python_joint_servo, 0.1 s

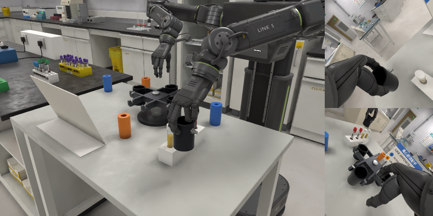R joints 111 64 -115 135 59 -58 62, 443 -171 949, 1 0 -100, 94 34 0, 66, tips 13 0 105, 20 78 106, 5 79 105, -8 34 56, -18 33 50. L joints 105 27 -122 61 89 -45 43, 717 216 957, 1 0 -100, -100 -6 -1, 46, tips 13 -10 104, 20 -68 106, 5 -69 105, -8 -35 47, -18 -35 43. Torso joints 673. Base. Camera 1102 586 1241, -59 -69 -41, -75 66 -1
right.servo_j([1.944, 1.111, -2.015, 2.363, 1.027, -1.008, 1.088])
right.gripper.move(0.066)
right.move_thumb(0.013, 0.000, 0.105)
right.move_index(0.020, 0.078, 0.106)
right.move_middle(0.005, 0.079, 0.105)
right.move_ring(-0.008, 0.034, 0.056)
right.move_little(-0.018, 0.033, 0.050)
left.servo_j([1.839, 0.475, -2.127, 1.065, 1.559, -0.790, 0.753])
left.gripper.move(0.046)
left.move_thumb(0.013, -0.010, 0.104)
left.move_index(0.020, -0.068, 0.106)
left.move_middle(0.005, -0.069, 0.105)
left.move_ring(-0.008, -0.035, 0.047)
left.move_little(-0.018, -0.035, 0.043)
torso.move(0.673)
base.move(0.000, 0.000, 0.000)

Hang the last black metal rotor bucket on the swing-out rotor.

right.servo_j([2.001, 1.412, -2.030, 2.379, 1.138, -1.008, 0.800])
right.move_middle(0.006, 0.079, 0.105)
left.servo_j([1.932, 0.392, -2.111, 1.169, 1.521, -0.906, 0.941])
left.gripper.move(0.032)
left.move_thumb(0.013, -0.021, 0.103)
left.move_index(0.020, -0.063, 0.105)
left.move_middle(0.005, -0.063, 0.104)
left.move_ring(-0.009, -0.036, 0.047)
